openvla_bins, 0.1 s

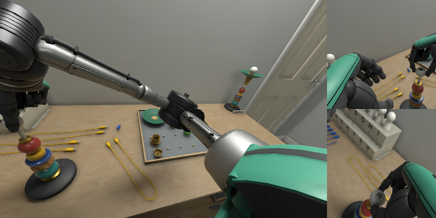R -336 26 264, -35 86 36, -64 -51 57, 15, tips 15 25 124, 15 66 125, 7 45 62, -10 43 56, -22 42 51. L -476 -4 148, 45 60 66, -5 75 -66, 39, tips 15 -20 124, 21 -74 125, 4 -74 125, -12 -75 122, -27 -77 109. Base. Head -41 24. Camera 475, 15 -82 -55

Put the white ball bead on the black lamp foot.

127 132 131 128 128 128 1 128 128 128 128 128 128 128 128 128 128 128 128 128 128 128 128 128 128 128 128 128 104 128 128 128 128 128 128 128 128 128 128 128 128 128 128 128 128 128 128 128 128
